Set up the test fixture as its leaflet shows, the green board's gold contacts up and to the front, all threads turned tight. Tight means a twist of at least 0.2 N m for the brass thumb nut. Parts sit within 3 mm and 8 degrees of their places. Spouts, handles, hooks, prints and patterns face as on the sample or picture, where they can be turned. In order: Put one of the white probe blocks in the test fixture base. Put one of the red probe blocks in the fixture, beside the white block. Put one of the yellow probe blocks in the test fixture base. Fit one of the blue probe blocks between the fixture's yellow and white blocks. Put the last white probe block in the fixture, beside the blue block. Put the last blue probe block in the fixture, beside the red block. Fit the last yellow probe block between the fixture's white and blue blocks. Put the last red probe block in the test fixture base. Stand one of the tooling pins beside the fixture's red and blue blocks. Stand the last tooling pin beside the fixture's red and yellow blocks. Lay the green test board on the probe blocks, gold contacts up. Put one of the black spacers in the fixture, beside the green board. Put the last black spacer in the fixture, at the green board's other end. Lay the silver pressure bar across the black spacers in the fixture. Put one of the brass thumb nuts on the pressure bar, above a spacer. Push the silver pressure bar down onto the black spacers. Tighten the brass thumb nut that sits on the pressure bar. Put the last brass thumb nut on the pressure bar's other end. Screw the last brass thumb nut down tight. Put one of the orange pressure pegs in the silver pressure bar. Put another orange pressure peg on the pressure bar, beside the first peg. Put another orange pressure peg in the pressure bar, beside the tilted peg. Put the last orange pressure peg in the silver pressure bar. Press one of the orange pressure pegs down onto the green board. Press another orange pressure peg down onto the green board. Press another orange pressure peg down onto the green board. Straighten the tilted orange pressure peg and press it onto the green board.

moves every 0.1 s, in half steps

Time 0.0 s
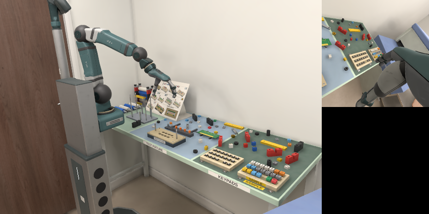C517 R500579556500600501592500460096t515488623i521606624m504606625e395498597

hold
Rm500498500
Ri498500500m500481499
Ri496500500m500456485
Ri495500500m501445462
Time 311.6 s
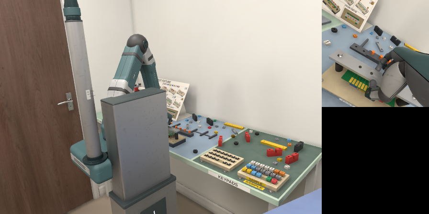C517 R498646606481596520575501566015t516526607i517566608m506545562e473514544

R500522500
R500514500
hold
hold
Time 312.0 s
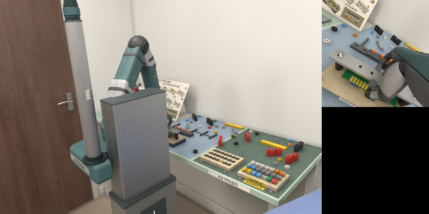C517 R498647606481596521575501566015t516526606i517567607m506545562e474515545

R500510500t500506498i501493498
R500508500499502502500t500501500i500499500
Rt500498500i500502500
R499502502t499495501i499504500
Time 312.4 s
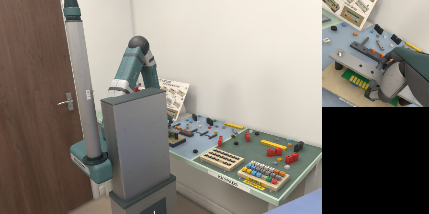C517 R498648606480596521576501565017t516525606i517568607m506545562e474516545

R498490499t499491501i499509500m500499503
R498474499t499492500i499508500m500499506
R500458500t500496499
R500448500m500500506
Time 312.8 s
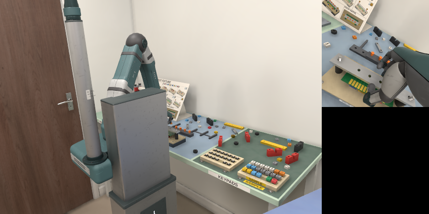C517 R498642606480596521576502565028t516517606i516577607m506544568e472513542

R500454500m500500506
R500466500
R500484500m500500503
R499494502
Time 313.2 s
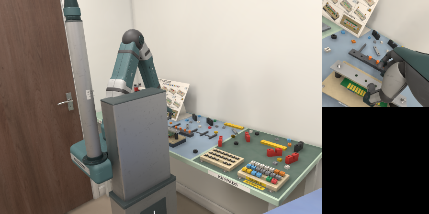C517 R498635606480596521576502565028t516517606i516577607m506544574e469508536

hold
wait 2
Rt501498504i500503506m500500504
Rt504491513i501512515m499505523
Rt500482517i503522516m499528544
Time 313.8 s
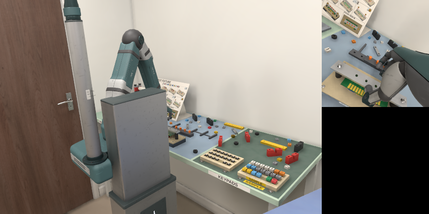C517 R498635606480596521576502565039t518512616i516586619m506545590e469508536

Rt498476512i505522509m499551543
Rt498481504i505511503m501554525
Rt499489499i505503501m502533506
Rt499495499i503503500m501517501
